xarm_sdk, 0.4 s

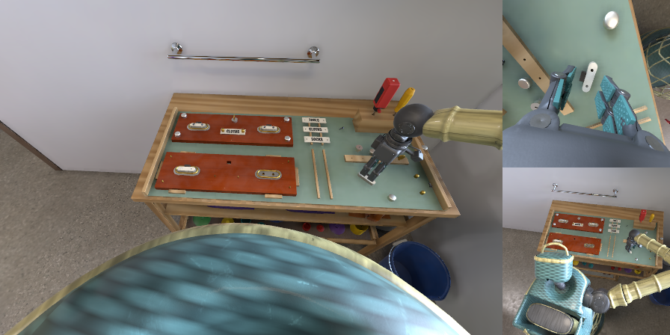R 634 -303 66, 0 0 -100, -82 58 -1, 46. Base. Camera 120 15 701, 55 13 -82, 22 -97 0
arm.set_servo_cartesian([633.9, -303.2, 66.2, -179.7, 0.0, -125.2])
arm.set_gripper_position(350)
base.move(0.0, 0.0, 0.0)

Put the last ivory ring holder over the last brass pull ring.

arm.set_servo_cartesian([632.9, -302.5, 61.5, -179.7, 0.0, -125.2])
arm.set_gripper_position(289)
